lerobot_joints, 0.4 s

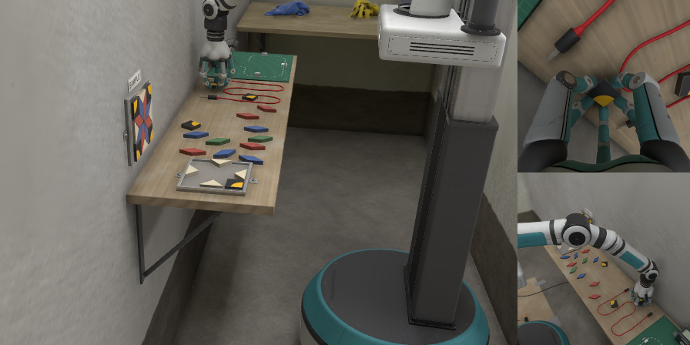R joints 25 76 55 0 49 -120, 683 -286 26, 0 0 -100, -8 100 0, 41, tips 0 -31 147, 29 -10 147, 14 21 147, -17 24 146, -24 -7 147. Torso joints 797. Base. Camera 238 1623 645, 13 -89 -44, -99 -16 4
{"j1.pos": 24.8, "j2.pos": 75.8, "j3.pos": 54.9, "j4.pos": 0.1, "j5.pos": 49.4, "j6.pos": -119.7, "grip.pos": 26, "thumb_x.pos": 0.0, "thumb_y.pos": -30.5, "thumb_z.pos": 146.8, "index_x.pos": 29.0, "index_y.pos": -9.6, "index_z.pos": 146.6, "middle_x.pos": 14.3, "middle_y.pos": 20.7, "middle_z.pos": 146.6, "ring_x.pos": -17.3, "ring_y.pos": 23.9, "ring_z.pos": 146.1, "little_x.pos": -23.9, "little_y.pos": -7.2, "little_z.pos": 147.0, "t1.pos": 797.0, "forward.pos": 0.0, "left.pos": 0.0, "turn_left.pos": 0.0}

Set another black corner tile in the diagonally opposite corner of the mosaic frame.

{"j1.pos": 21.0, "j2.pos": 67.3, "j3.pos": 67.8, "j4.pos": 0.2, "j5.pos": 44.8, "j6.pos": -108.0, "grip.pos": 16, "thumb_x.pos": 0.0, "thumb_y.pos": -26.0, "thumb_z.pos": 145.1, "index_x.pos": 21.9, "index_y.pos": -7.4, "index_z.pos": 144.0, "middle_x.pos": 12.3, "middle_y.pos": 14.7, "middle_z.pos": 143.6, "ring_x.pos": -14.1, "ring_y.pos": 20.0, "ring_z.pos": 144.4, "little_x.pos": -16.3, "little_y.pos": -5.1, "little_z.pos": 144.2, "t1.pos": 797.0, "forward.pos": 0.0, "left.pos": 0.0, "turn_left.pos": 0.0}
